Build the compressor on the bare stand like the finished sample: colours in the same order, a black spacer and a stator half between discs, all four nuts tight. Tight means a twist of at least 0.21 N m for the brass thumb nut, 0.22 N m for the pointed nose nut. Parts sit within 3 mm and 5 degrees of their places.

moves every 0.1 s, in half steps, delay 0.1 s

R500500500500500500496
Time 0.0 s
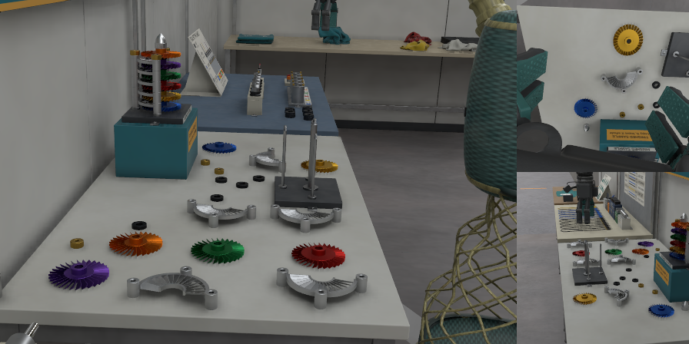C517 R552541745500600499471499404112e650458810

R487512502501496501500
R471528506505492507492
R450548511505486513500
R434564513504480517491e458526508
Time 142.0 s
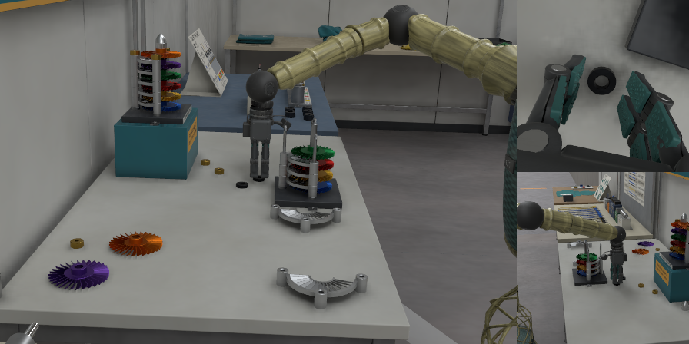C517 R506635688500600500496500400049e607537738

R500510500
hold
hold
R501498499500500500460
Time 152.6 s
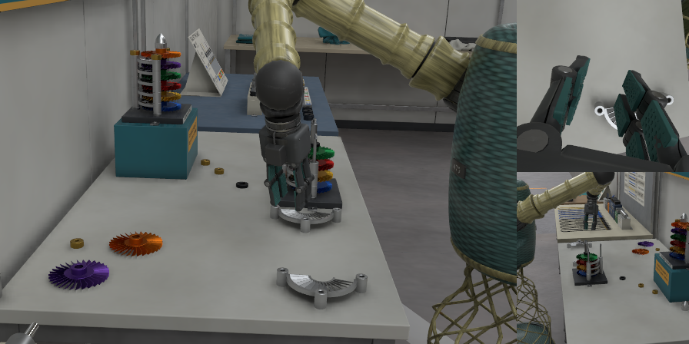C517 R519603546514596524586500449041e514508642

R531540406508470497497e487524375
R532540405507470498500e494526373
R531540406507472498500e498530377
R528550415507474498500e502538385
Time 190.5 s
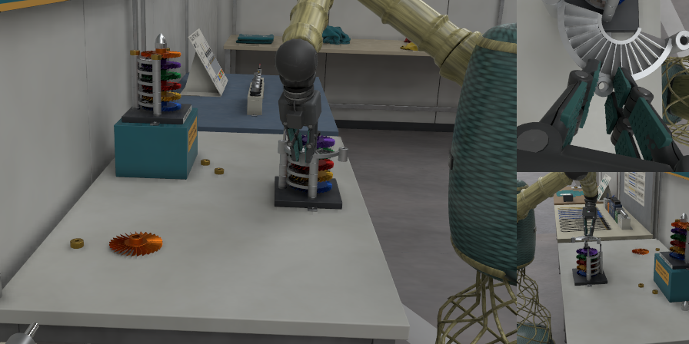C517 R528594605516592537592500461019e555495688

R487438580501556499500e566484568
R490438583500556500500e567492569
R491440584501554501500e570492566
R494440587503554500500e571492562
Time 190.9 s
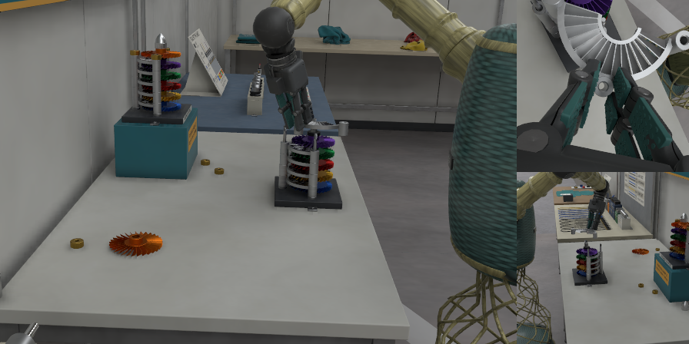C517 R526582620528592529572500430018e570492703

R497440587503554500500e574496559
R503444589501554499500e576500559
R506452592501554499500e576504559
R509476592501554499500e574514559
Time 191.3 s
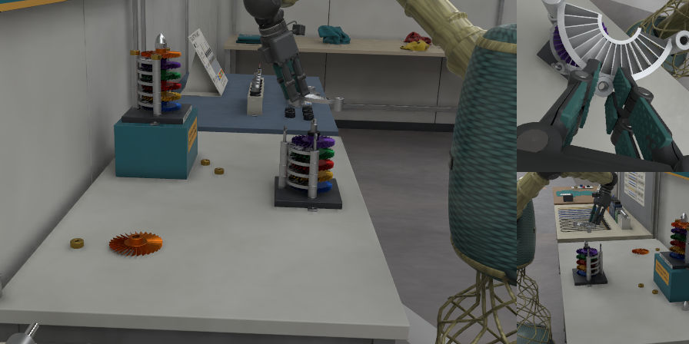C517 R525568641538592513533500406018e587491717

R511506583503550500500e565526556
R510550558503534500500e535534542
R504580528501516499500e504534525
R500578508e488528513
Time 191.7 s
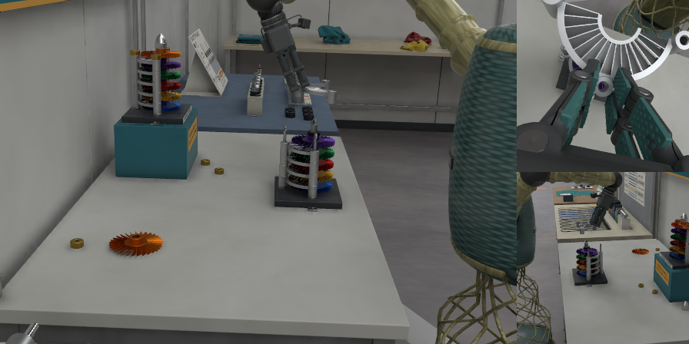C517 R528569659540591499498500400019e600497729

R499554499
R501526499
R501508499
hold
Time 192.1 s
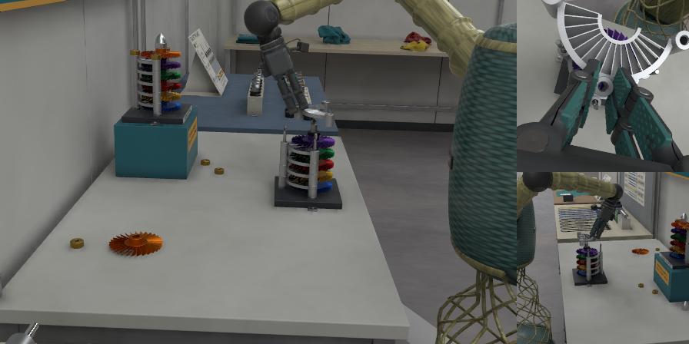C517 R528582660541591499496500400019e597501730

hold
hold
hold
R500498497
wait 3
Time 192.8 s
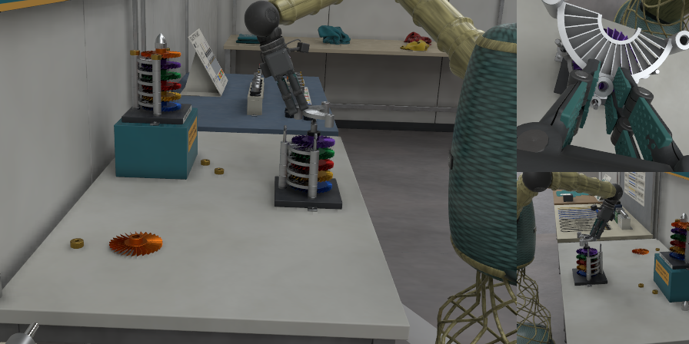C517 R528582660541591499496500400018e597501730

R484504497
R469510496
R462514495
R466518496
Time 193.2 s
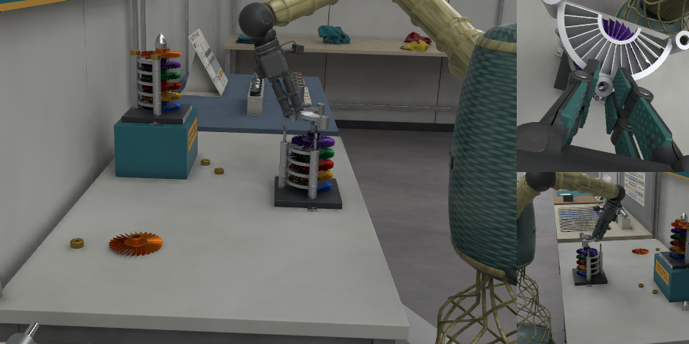C517 R525583659541591499496500400019e594500729

R481522497e480512495
R493528499e489516503
R500540500e490516505
R501546499e489516503
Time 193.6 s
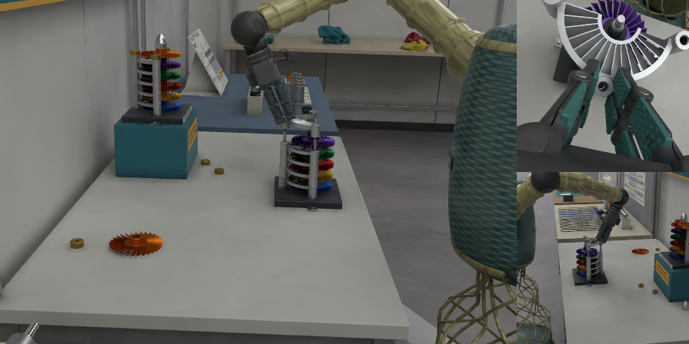C517 R520589659541591499496500400019e589502727

R500538497e490514505
R501526499
R501514499
hold
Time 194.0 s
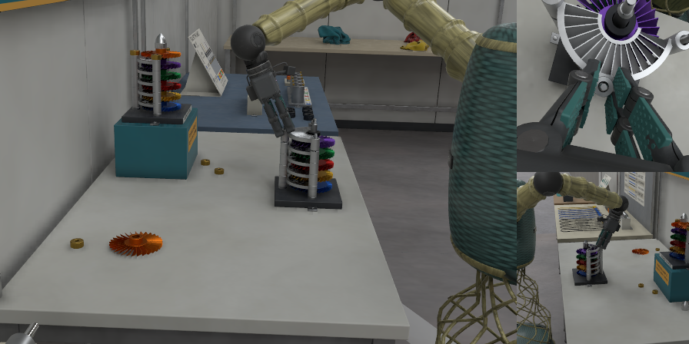C517 R520597659541591499496500400019e587505728

hold
R501498499500500500517
hold
hold
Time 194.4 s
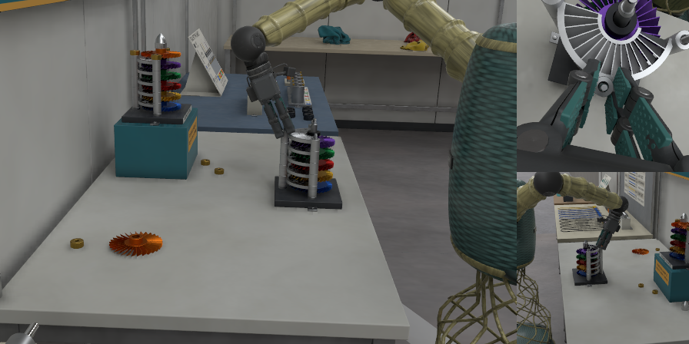C517 R520597659541591499496500400019e587506728

hold
hold
hold
R497474497
R491448492500500503500
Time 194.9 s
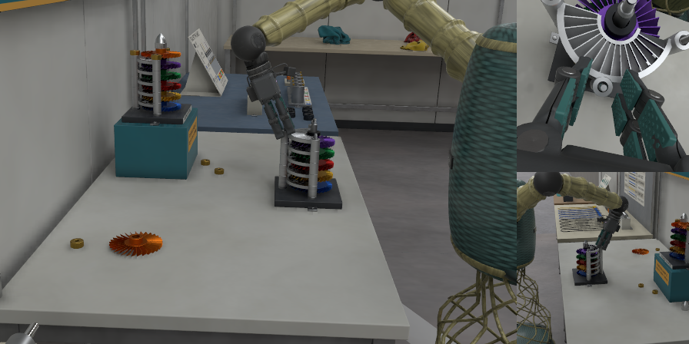C517 R520597659541591499496500400036e587506728

R472436474500498506500e493474478
R450442457500496506500e468476460
R431472442500494506500e444482446
R422504434500494508500e428492440
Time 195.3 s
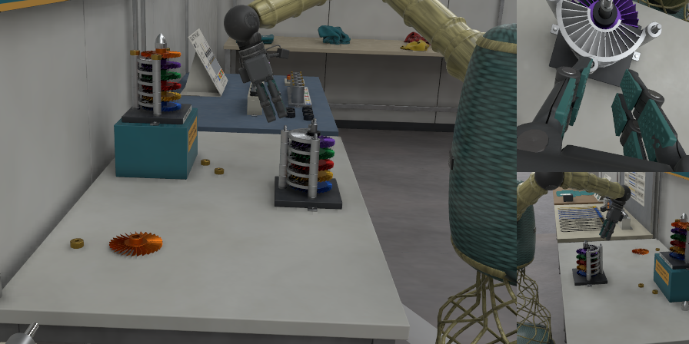C517 R514585654538592499498500400036e585500723

R422526432500496508500e423502439
R422532432500496508503e425508437
R419534432499494510500e428512437
R419532432499494510500e430516437
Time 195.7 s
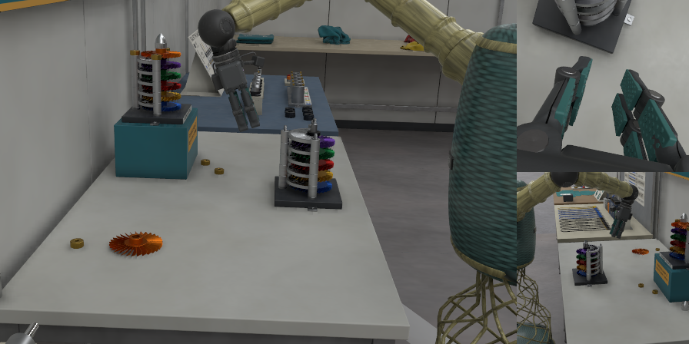C517 R495589638533594501502501400038e569500709

R420532433499494510500e433520437
R419534432498494511500e436522437
R419534432498496511500e439524434
R422532432501496511500e443526432
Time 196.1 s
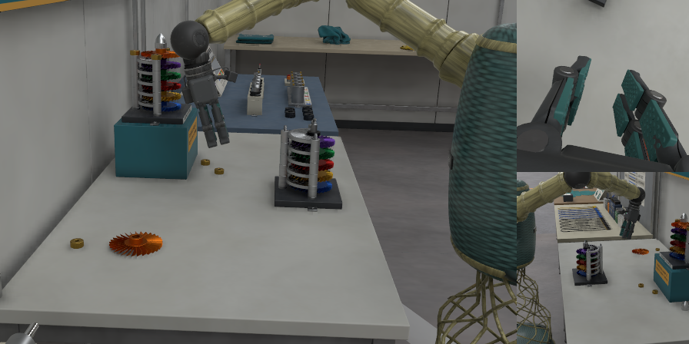C517 R477596624526596502507500400039e554504695

R422532432501494511500e444530430
R420534433498494511503e447532430
R420534433498494511500e450534427
R420534433498494511500e451540426
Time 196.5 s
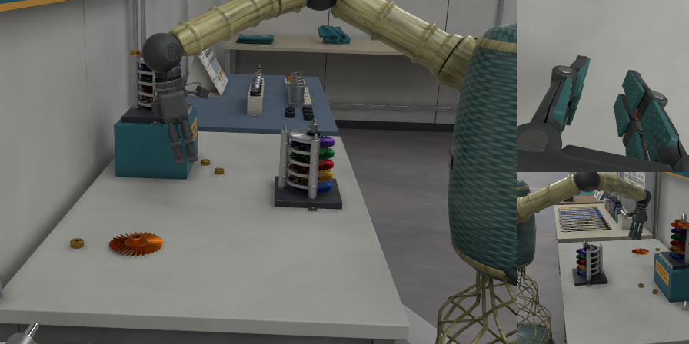C517 R462602611521598502510500401041e541510679

R419534432499496510500e454544423
R419532432499496510500e456546420
R419532432499494513500e461546418
R420534433499494513500e463550415
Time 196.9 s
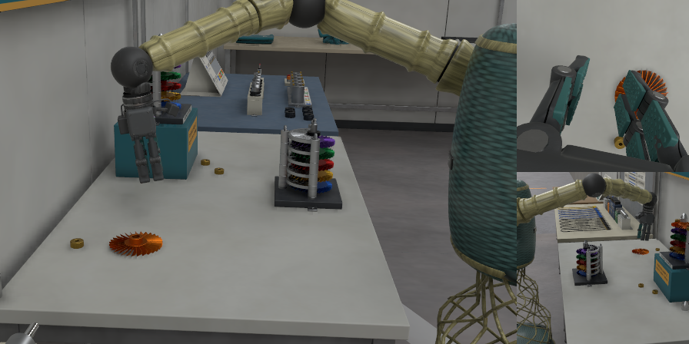C517 R442609595514599502514500401042e530520662

R420534433498494511500e465556411
R419534432498494511503e469562407
R419534432498494511500e472570399
R420534433498496511500e479576392
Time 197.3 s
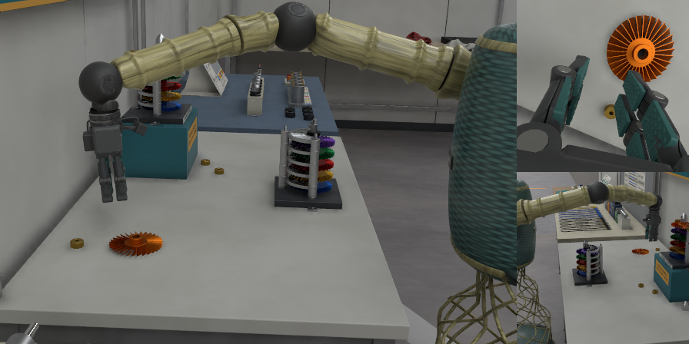C517 R424616580507600501519499402044e522532642

R429542441499496510500e489580393
R439550448499496510500e493586394
R459552465500496508500
R481550485
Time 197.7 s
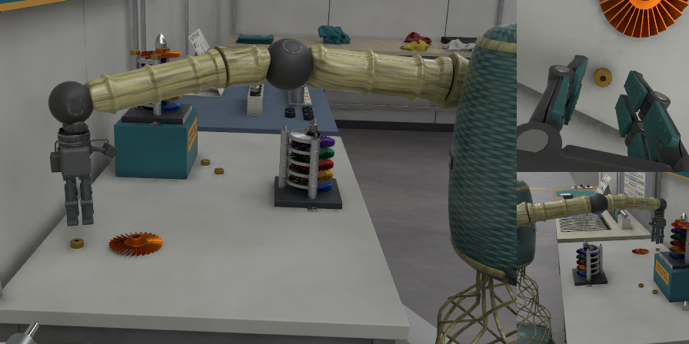C517 R411624570503600500521499402045e519551618

R494534497
hold
R499502501
hold
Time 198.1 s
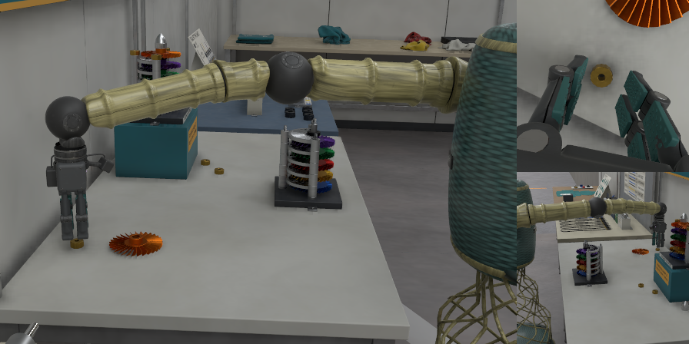C517 R409631568500600500522500402045e519558612

hold
R501510501
R503522506
R503528506
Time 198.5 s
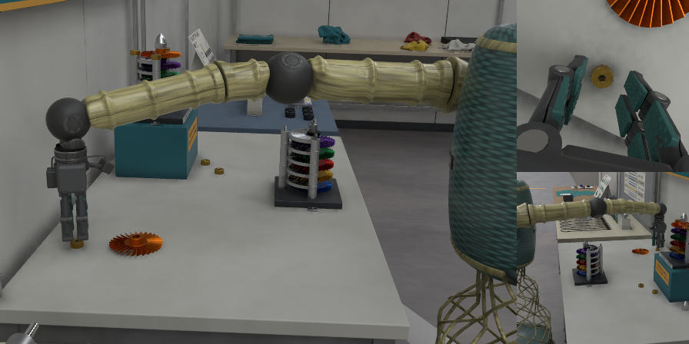C517 R409633568500600500522500402045e519558612

R501526501
R501514499
R501504499
hold
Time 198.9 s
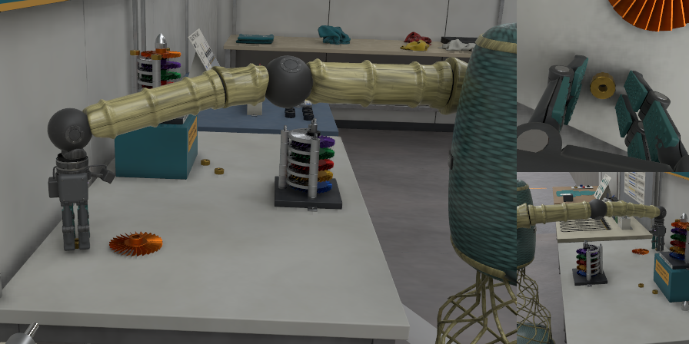C517 R409637568500600500522500402045e519560613

hold
R500500500500500500460
R500500500500500500460
R500498500499500501460
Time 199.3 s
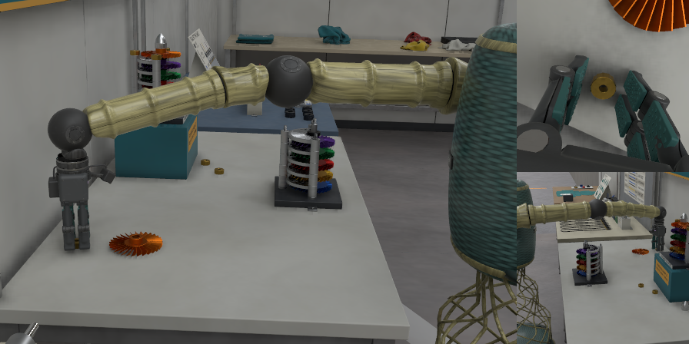C517 R409637568500600500522500402037e519560613

R500498500500500500474
hold
hold
hold
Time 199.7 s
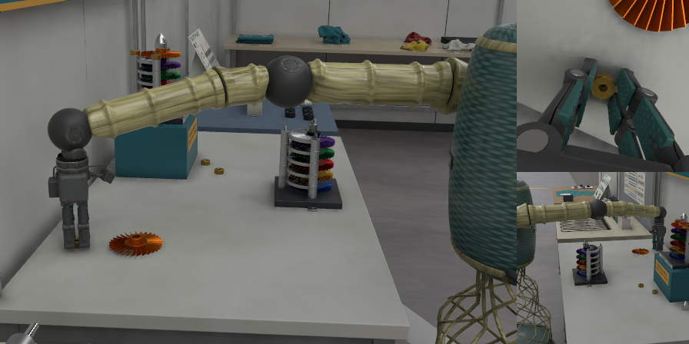C517 R409637568500600500522500402025e519560613

hold
hold
R509478505500496500500
R518456513500490500500
